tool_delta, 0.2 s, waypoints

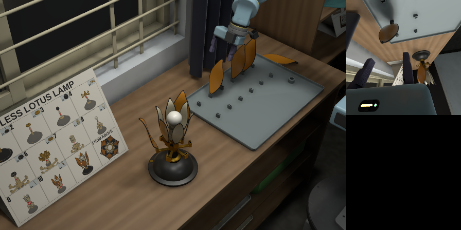R 212 948 1341, -24 93 -26, 74 0 -68, 68. Base. Camera 1139, 1 67 74, 100 -2 0

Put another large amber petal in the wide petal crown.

R521496515500500501500 B500500500
